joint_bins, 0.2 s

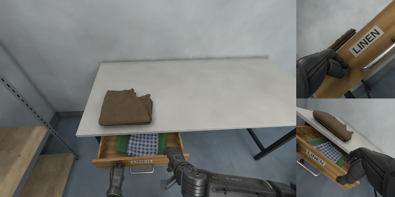R joints 25 47 -81 134 -12 -74 86, 339 -83 852, 12 15 -98, 99 10 14, 49, tips 13 9 105, 18 71 106, 3 70 106, -11 71 102, -23 73 91. L joints -8 28 -59 82 -95 -57 127, 362 129 708, 70 -2 -71, -71 2 -70, 0, tips 12 -34 104, 18 -41 105, 4 -38 102, -10 -40 102, -23 -44 92. Torso joints 782. Base. Head 0 46. Camera 130 -1 1454, 70 0 -72, 0 -100 0

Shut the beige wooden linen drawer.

128 128 128 128 128 128 128 156 128 128 128 128 128 128 128 128 128 128 128 128 128 128 128 137 122 130 117 128 130 131 0 127 129 127 128 128 128 128 128 128 128 128 128 128 128 128 128 128 128 128 128 128
